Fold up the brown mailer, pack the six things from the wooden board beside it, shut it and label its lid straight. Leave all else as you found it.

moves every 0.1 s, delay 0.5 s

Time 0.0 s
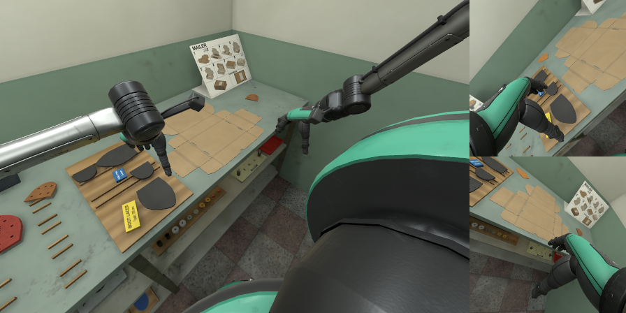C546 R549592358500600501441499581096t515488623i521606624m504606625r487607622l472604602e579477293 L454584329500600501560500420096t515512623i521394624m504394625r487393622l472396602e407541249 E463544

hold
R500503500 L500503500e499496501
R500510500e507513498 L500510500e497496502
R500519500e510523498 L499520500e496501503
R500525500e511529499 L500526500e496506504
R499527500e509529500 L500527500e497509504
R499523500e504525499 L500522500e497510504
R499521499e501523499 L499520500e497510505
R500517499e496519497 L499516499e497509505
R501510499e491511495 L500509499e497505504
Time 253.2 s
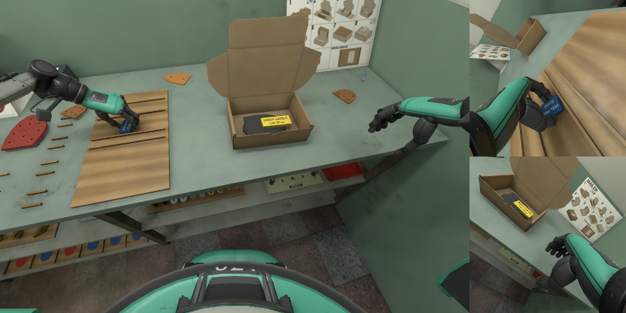C557 R591581316500600500470500596060t515509624i521585626m504584625r487585622l473587609e619492222 L408612357502599514400503493033t515479624i523431625m507431625r490460559l479461553e388545272 E500550

L500467500
L500465499
L500476499r500498499l500499500
hold
hold
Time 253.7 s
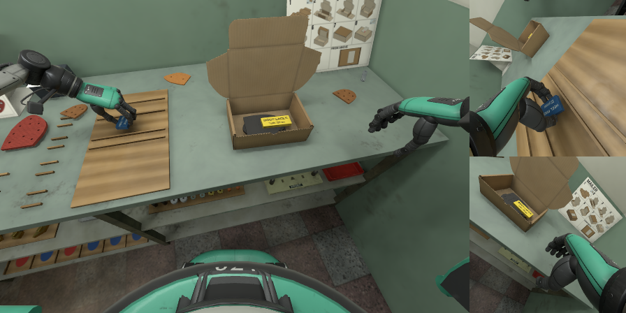C557 R591581316500600500470500596060t515509624i521585626m504584625r487585622l473587609e619492222 L408604357502599515400503493033t515479624i523431625m507431625r490459557l479460551e387543270 E500550

hold
L519495497499492499500
L538490493499484499500e487492482
L547486490499480499500
L547487490499480499500
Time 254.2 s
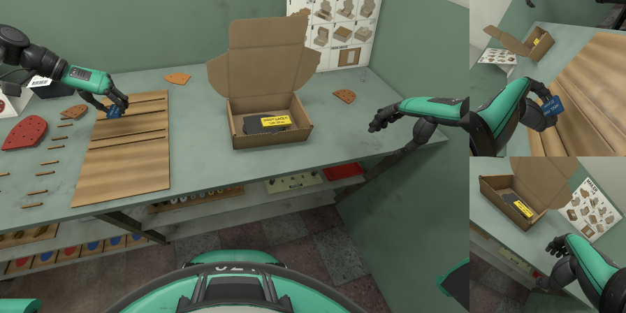C557 R591581316500600500470500596060t515509624i521585626m504584625r487585622l473587609e619492222 L408595357502599514400503493033t515479624i523431625m507431625r490457556l478458551e386540269 E500550

L547490491499480498500
L547494491499480498500
L547497491499480498500
L546498491498480498500
L546499491498480498500e503495507
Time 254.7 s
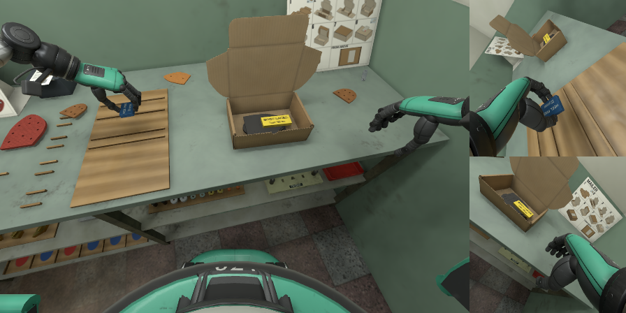C557 R591581316500600500470500596060t515509624i521585626m504584625r487585622l473587609e619492222 L424590353499599513405503468033t515479624i523431625m507431625r490457556l478458551e381536262 E500550

L546499491499480498500
L547500491499480498500
L546500491499479498500
L546499492499479499500
L546499494499479499500
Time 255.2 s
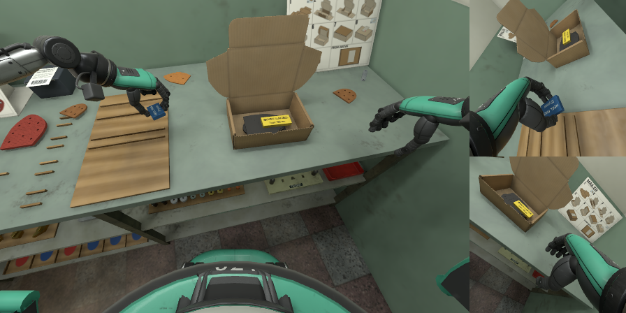C557 R591581316500600500470500596060t515509624i521585626m504584625r487585622l473587609e619492222 L448588349498600510422505437033t515479624i523431625m507431625r490457556l478458551e381535262 E500550

L546500500499480499500
L545500506499480498500e537503538
L544499511499480498500
L544498513499480499500
L544499513499480499500
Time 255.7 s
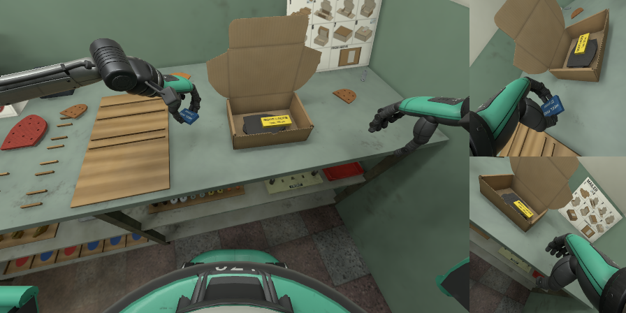C557 R591581316500600500470500596060t515509624i521585626m504584625r487585622l473587609e619492222 L472588345498600507449505414033t515479624i523431625m507431625r490457556l478458551e389536274 E500550

L545499513499480499500
L545499513499479499500e558501524
L544501514499480499500t500483496i500508498e560499519
L536512513500484499500
L526525512500488499500
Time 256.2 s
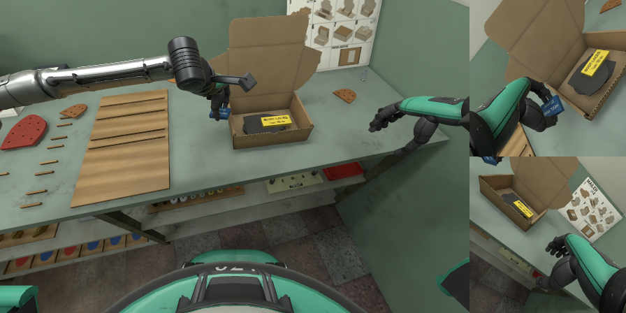C557 R591581316500600500470500596060t515509624i521585626m504584625r487585622l473587609e619492222 L495588350499600504483504402033t515479624i523431625m507431625r490457556l478458551e411538293 E500550

L513541508
L503549504
L498542501
L498526500e502509498
L499511500
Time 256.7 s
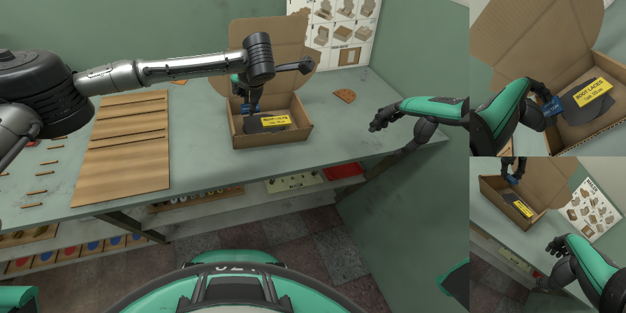C557 R591581316500600500470500596060t515509624i521585626m504584625r487585622l473587609e619492222 L515593356500600501514501401033t514479624i524432625m507431625r490457556l478458551e438541301 E500550

hold
hold
hold
Lt501487498i499505499m499506499
L500501500500499500500t500495500i500502500m500502500
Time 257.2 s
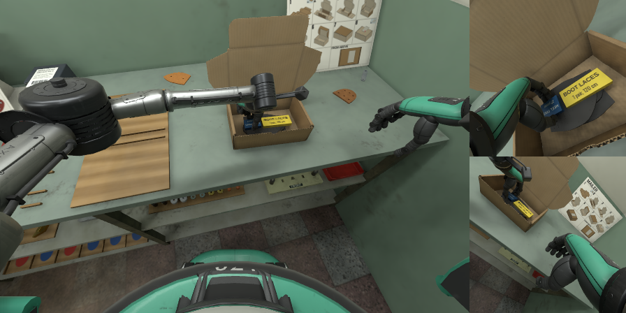C557 R591581316500600500470500596060t515509624i521585626m504584625r487585622l473587609e619492222 L516609358500600502515502401033t514479624i524432625m507431625r490457556l478458551e441548300 E500550

Lt500501500i500499500m500499500
Lt500501500i500499500m500499500
Lt500502500i500498500m500498500
Lt500502500i500498500m500498500
Lt500505500i500493500m500493500r500501501l500501501
